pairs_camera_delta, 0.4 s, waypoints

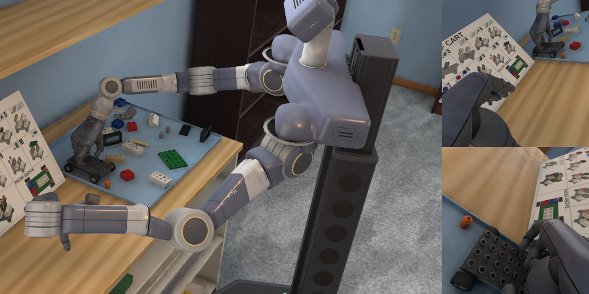R -401 45 1831, -12 85 52, -46 42 -78, 33, tips 15 13 109, 16 80 110, 6 44 75, -10 40 66, -21 39 60. L -372 182 1379, 2 62 78, 42 71 -57, 96, tips 15 12 123, 21 -106 124, 4 -106 125, -13 -107 122, -28 -104 102. Base. Camera 1098, 11 -84 -53

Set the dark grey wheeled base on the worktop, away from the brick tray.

R: position x=-1 y=+7 z=+5 rotation rx=+0.4 ry=+0.2 rz=-0.2 grip=-1 thumb thumb_x=+0 thumb_y=+1 thumb_z=+0 index index_x=+0 index_y=+0 index_z=+0 middle middle_x=+0 middle_y=-1 middle_z=+1 ring ring_x=+0 ring_y=+0 ring_z=+0 little little_x=+0 little_y=+0 little_z=+0 | L: position x=+0 y=+0 z=+0 | base forward=+0 left=+0 turn_left=+0.0
